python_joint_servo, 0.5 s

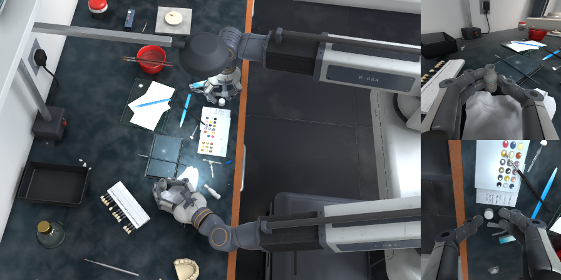R joints 11 80 107 0 -80 -19, 560 -269 48, 0 0 -100, 99 14 0, 27, tips 0 -22 145, 12 22 147, -12 22 147. L joints 2 59 125 99 -41 -30, 695 33 28, 72 -62 -30, -66 -75 -4, 17, tips 0 17 145, 12 -17 146, -12 -17 146. Torso joints 652. Camera 587 491 1180, -1 -47 -88, -99 -9 6
right.servo_j([0.193, 1.403, 0.107, 0.002, -1.404, -0.333])
right.gripper.move(0.027)
right.move_thumb(0.000, -0.022, 0.145)
right.move_index(0.012, 0.022, 0.147)
right.move_middle(-0.012, 0.022, 0.147)
left.servo_j([0.032, 1.031, 0.125, 1.735, -0.711, -0.525])
left.gripper.move(0.017)
left.move_thumb(0.000, 0.017, 0.145)
left.move_index(0.012, -0.017, 0.146)
left.move_middle(-0.012, -0.017, 0.146)
torso.move(0.652)

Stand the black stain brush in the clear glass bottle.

right.servo_j([0.186, 1.417, 0.111, 0.002, -1.419, -0.326])
left.gripper.move(0.001)
left.move_thumb(0.000, -0.007, 0.133)
left.move_index(0.012, 0.002, 0.139)
left.move_middle(-0.012, 0.001, 0.139)
